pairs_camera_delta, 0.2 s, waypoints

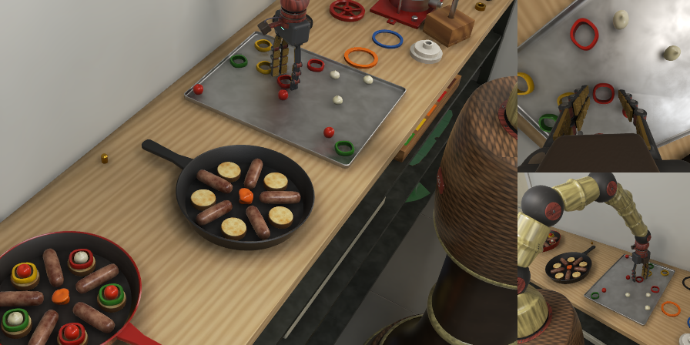R 73 -255 2025, -6 73 68, 50 61 -61, 62. Base. Camera 1226, 7 -73 -68

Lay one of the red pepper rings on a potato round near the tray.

position x=-1 y=+2 z=+1 rotation rx=+0.1 ry=+0.0 rz=+0.1 grip=-20 | base forward=+0 left=+0 turn_left=+0.0
